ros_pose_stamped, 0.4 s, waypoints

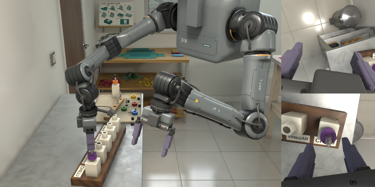R 562 -76 1037, 2 0 -100, 40 92 1, 51. L 489 220 1142, 33 1 -94, 50 -85 17, 94. Camera 967 874 1640, -52 -77 -36, -82 57 -1
right_pose: {position: {x: 0.5621, y: -0.0757, z: 1.0367}, orientation: {x: 0.203, y: 0.979, z: 0.004, w: 0.007}}
right_gripper: {position: 0.0512}
left_pose: {position: {x: 0.4892, y: 0.2199, z: 1.1420}, orientation: {x: 0.948, y: 0.270, z: 0.163, w: 0.041}}
left_gripper: {position: 0.0940}

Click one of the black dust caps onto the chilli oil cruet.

right_pose: {position: {x: 0.5314, y: -0.1161, z: 1.0912}, orientation: {x: 0.126, y: 0.992, z: 0.001, w: 0.001}}
right_gripper: {position: 0.0352}
left_pose: {position: {x: 0.4897, y: 0.2198, z: 1.1423}, orientation: {x: 0.948, y: 0.270, z: 0.163, w: 0.041}}
